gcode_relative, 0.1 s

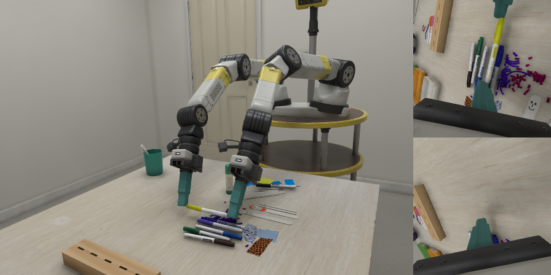R 926 -105 46, 49 15 -86, -86 -3 -50, 0. L 920 53 45, 59 -2 -80, -80 -3 -59, 0. Camera 1534 377 424, -82 -52 -24, -53 85 -5

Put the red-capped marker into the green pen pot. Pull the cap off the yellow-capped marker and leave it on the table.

T1 G91 G1 X-10.1 Y-14.4 Z-0.6 A-0.2 B2.5 C-0.3 S0.0
T2 G91 G1 X-9.0 Y-12.8 Z0.2 A0.0 B2.9 C-0.4 S0.1
